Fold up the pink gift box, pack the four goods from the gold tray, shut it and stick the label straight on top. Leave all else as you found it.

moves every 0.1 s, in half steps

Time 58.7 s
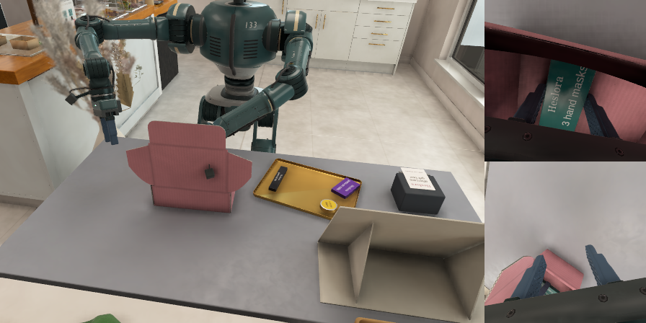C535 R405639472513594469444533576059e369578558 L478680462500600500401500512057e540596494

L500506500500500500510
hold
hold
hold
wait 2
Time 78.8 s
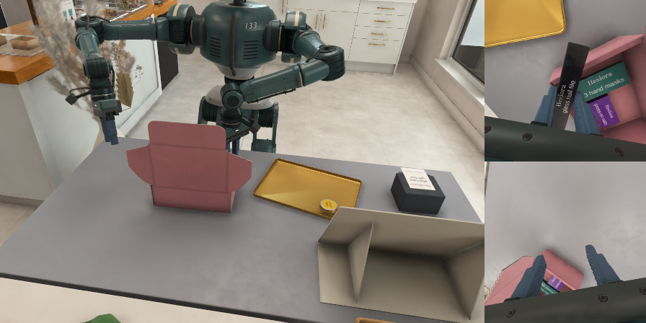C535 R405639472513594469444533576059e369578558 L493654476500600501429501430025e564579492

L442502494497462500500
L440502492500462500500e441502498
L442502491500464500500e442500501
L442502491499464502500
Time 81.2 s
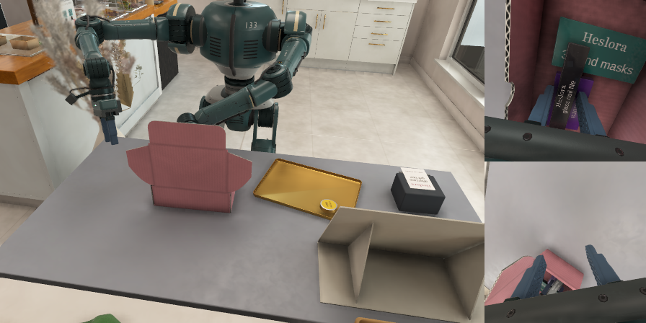C535 R405639472513594469444533576059e369578558 L463677471500600500488500401035e529596497

hold
hold
hold
L500458500
L500416500
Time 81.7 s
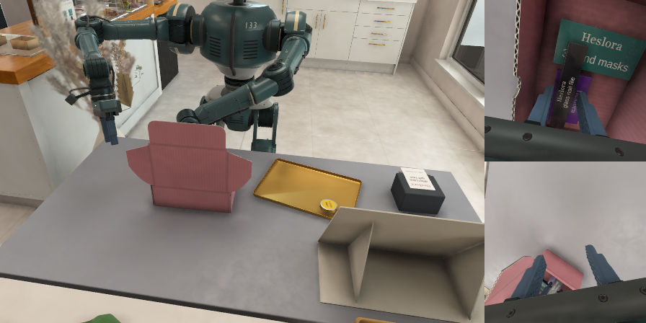C535 R405639472513594469444533576059e369578558 L463671471499600500488500401035e530594496

L506400499
L517410498501502498504
L548440489501512498500
L583470480500524500504
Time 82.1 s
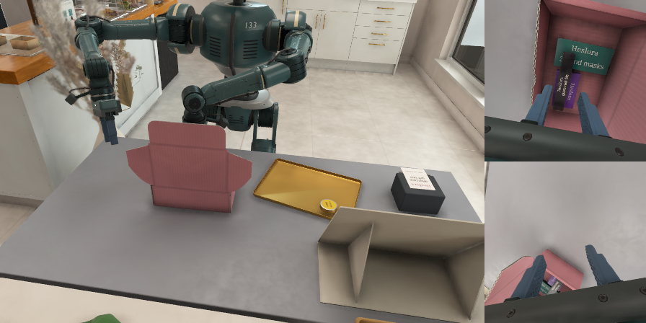C535 R405639472513594469445533576059e369578558 L471654470500600500482500402043e538583493

L600490478500528500500
L603498478500528500503
L601500479501528498500
L603498478501528498504e588488507
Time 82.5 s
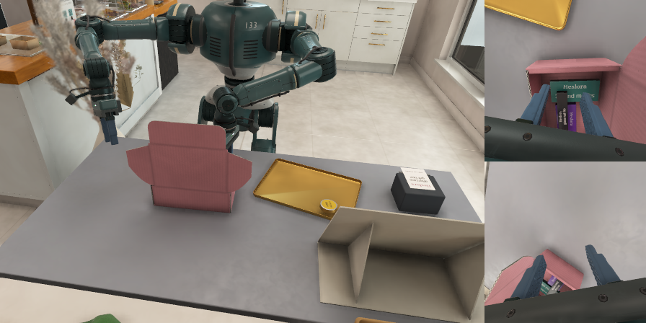C535 R405639472513594469444533576059e369578558 L493653465500600500460500408050e559580491

L603498478500528500500e583490510
L604500479500528500503e585492517
L603502480501526498500
L603502478501528498504
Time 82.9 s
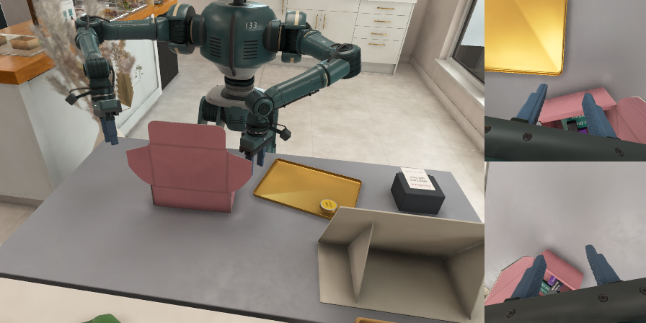C535 R405639472513594469444533576059e369578558 L516653460500600500442500419057e578578495

L603506478500528500500
L603512478500528500503
L601516479501528498500
L600518481501528498504
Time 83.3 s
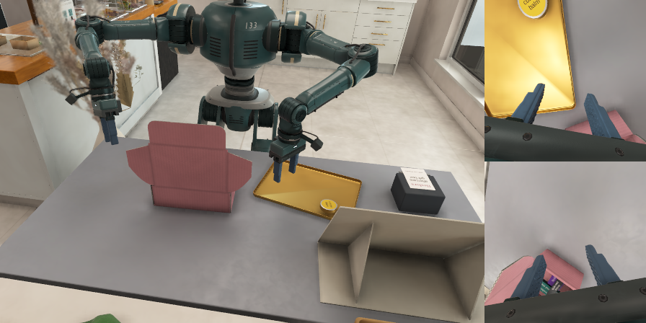C535 R405639472513594469444533576059e369578558 L539656456500600500426500433064e593580501

L601524479500528500500
L599528480500528500504e541504526
L600528478500528500500
L594526479500528500500
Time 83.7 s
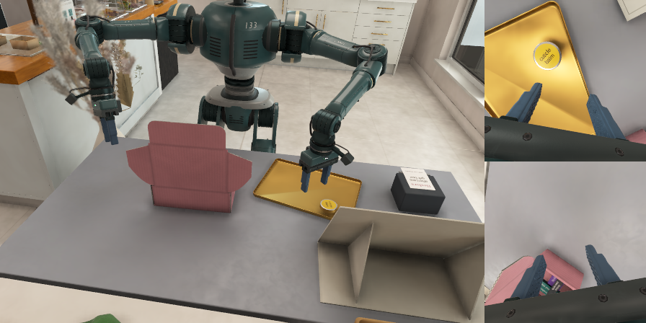C535 R405639472513594469444533576059e369578558 L562662451500600500413500450068e602582508

L581528483500524500500
L560526488500518500500
L533516493500510500500
hold
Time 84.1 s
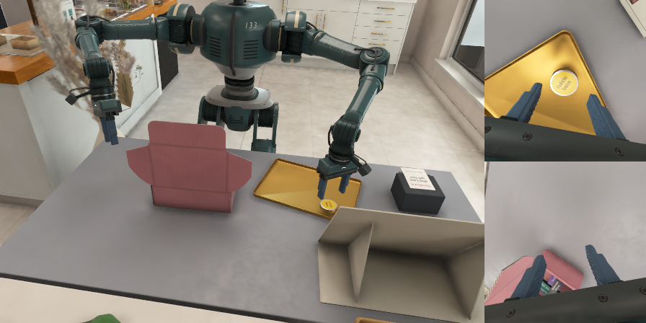C535 R405639472513594469444533576059e369578558 L573667449499600500408499461068e606585511

hold
hold
L500530503498500499503
L500558503
L500560503
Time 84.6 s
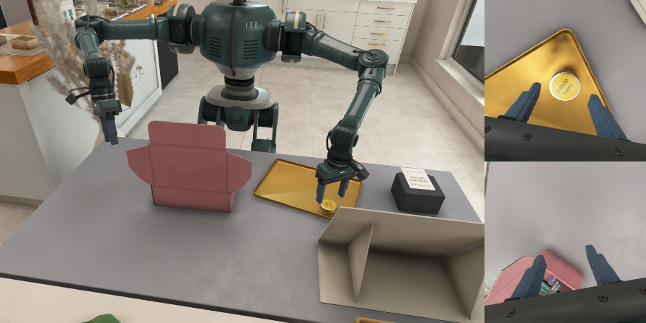C535 R405639472513594469444533576059e369578558 L573673449500600500408500460071e605587510

L500544500500500500500
L500526500
L500512500
L500504500
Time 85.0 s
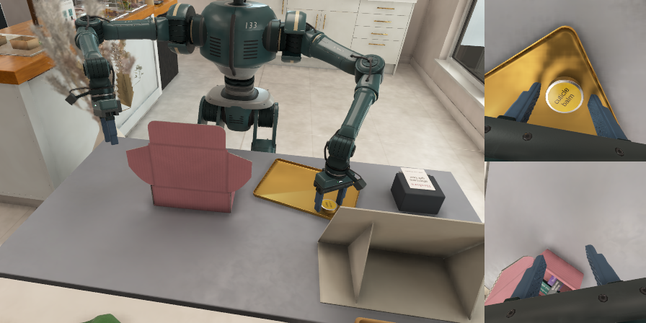C535 R405639472513594469444533576059e369578558 L573679449500600500408500461071e603590509

hold
L500500500500500500497
hold
L500502500500500500497
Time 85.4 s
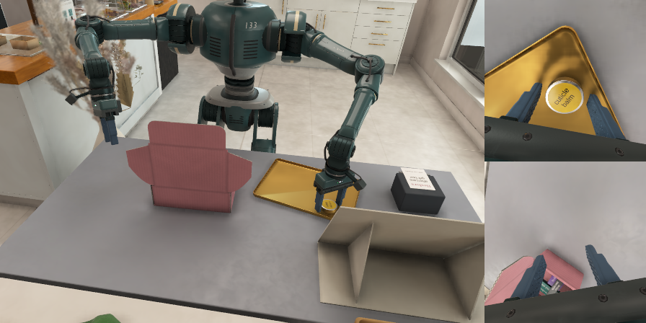C535 R405639472513594469444533576059e369578558 L573680449500600500408500461068e603590509

hold
L500500500500500500497
hold
L500500500500500500497
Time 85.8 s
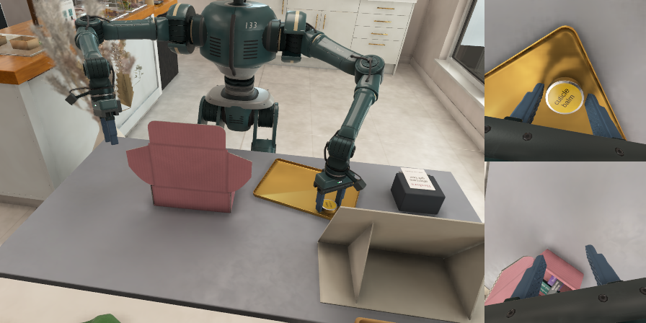C535 R405639472513594469444533576059e369578558 L573680449500600500408500461062e603591509

L500500500
L500500500500500500497
hold
L500500500500500500497
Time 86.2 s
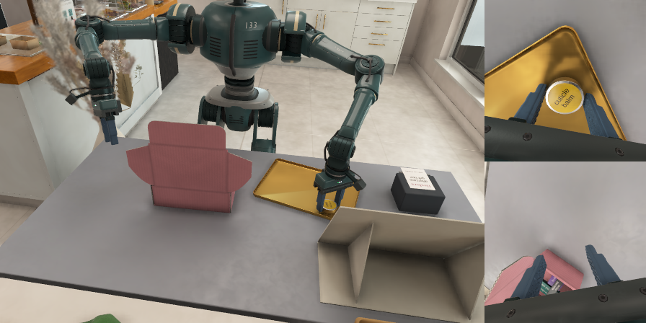C535 R405639472513594469444533576059e369578558 L573680449500600500408500461056e603591509

hold
L500500500500500500497
hold
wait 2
L500470500
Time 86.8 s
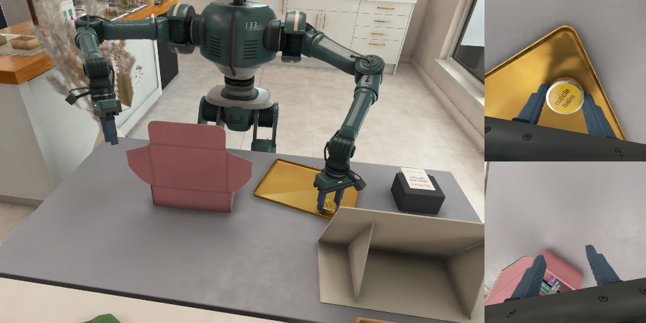C535 R405639472513594469444533576059e369578558 L573679449500600500408500461052e603591509

L494442501
L468436506500504500500
L442446511500510500500
L423454515500514500500e484472485
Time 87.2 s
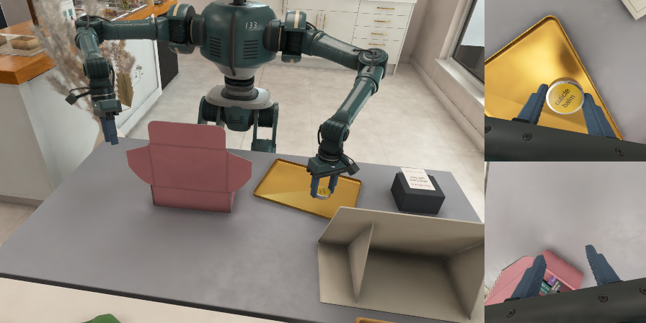C535 R405639472513594469444533576059e369578558 L564666451500600499406500465052e604585510

L411462518502516501500
L408466518502516501500
L407468517500514500500
L405470516500514500500
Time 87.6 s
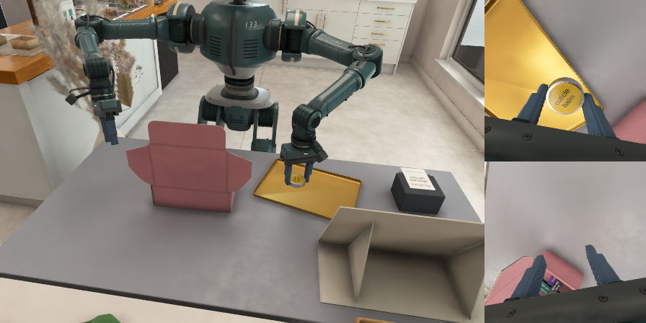C535 R405639472513594469444533576059e369577558 L543659455500600500403500476052e597581504

L402474513500516500500
L402480510500516500500
L403486509500516500500
Re501500498 L401490508502516501500e426494469
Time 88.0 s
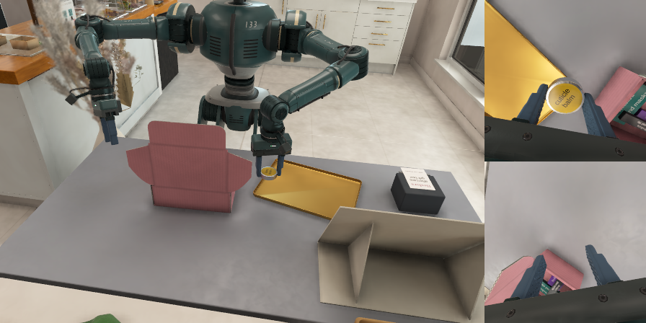C535 R405639472513594469444533576059e369577558 L521654457500600500401500489052e584580497

L401496505502516501500
L400500502500516500500
L399504501500514500500
L402504500499514502500
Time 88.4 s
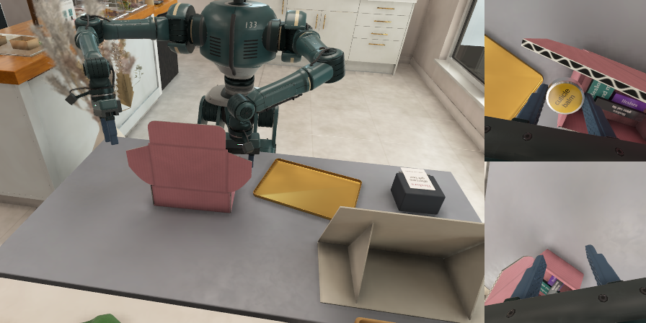C535 R405639472513594469444533576059e369577558 L499655457500600501400500500052e566581492

L399506501499516502500
L400506499500516500500
L407504500500514500500
L442502501499508502500
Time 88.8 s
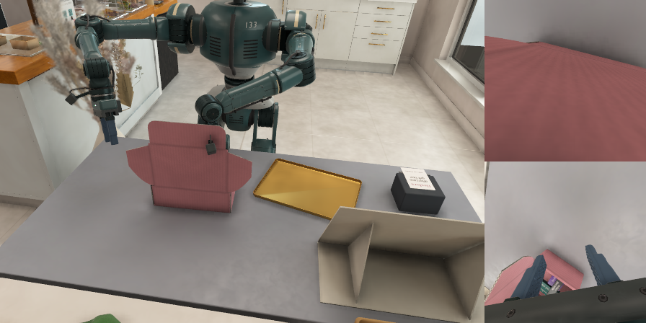C535 R405639472513594469445533576059e369577558 L478656458500600501401500511052e545584492

hold
hold
hold
L500500500
hold
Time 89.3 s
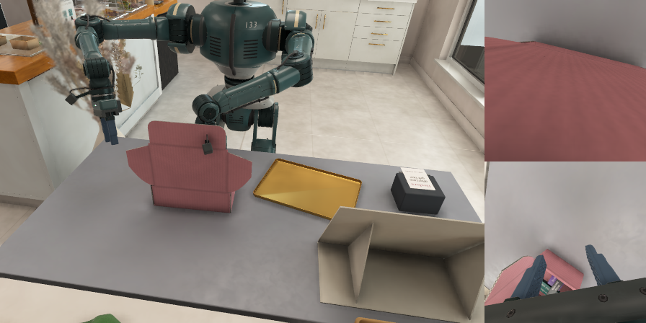C535 R405639472513594469444533576059e369577558 L478656458499600500401499511052e543585492

L500514500
L499538502498502499500
L497560500
L497570500500500500500
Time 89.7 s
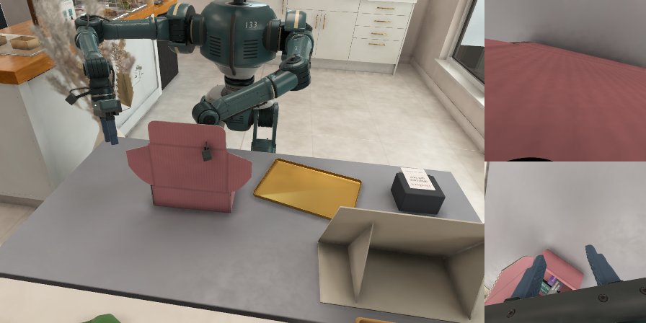C535 R405639472513594469444533576059e369577558 L477663458500600500401500512052e541589493

L499564502
L502548501
L500534500
L500524500
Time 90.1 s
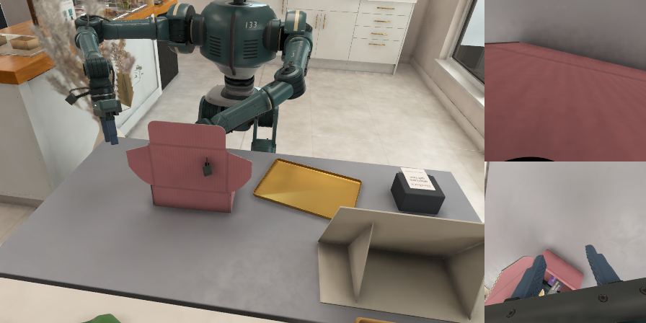C535 R405639472513594469444533576059e369577558 L477675458500600500401500512052e539596494

L500514500
hold
L500502500500500500510
L500502500
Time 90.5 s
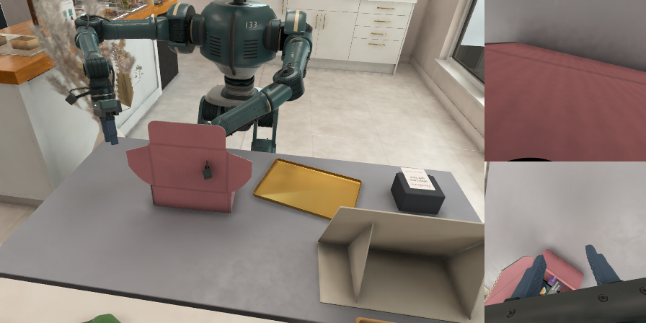C535 R405639472513594469444533576059e369577558 L477677458500600500401500512056e538597494

hold
hold
hold
hold
R502498491497506498500 L500456500
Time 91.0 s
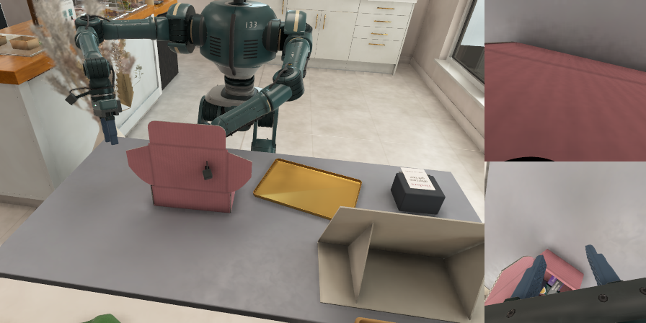C535 R405639472513594468445533577059e369577558 L477676458500600500401500512062e538597494

R503496480496512495503 L501412498
R505496476495514494500 L506398499
R505496476494512495500 L510408503502498501500
R503496477494512495500 L521432506498486506500
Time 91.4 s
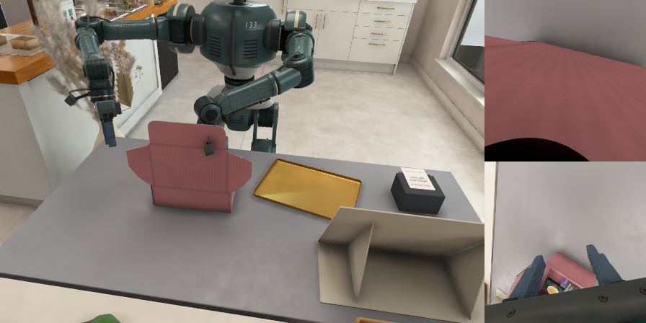C535 R406638467514592463454539580062e370578556 L479655458499600499401499510062e544586492

R503496477494514495500 L528460509494472511503e563464493
R504496478495514494500 L537478511493466515500
R504496478495514494504 L543482510493466515500
R504496478494514495500 L544482508493468515500
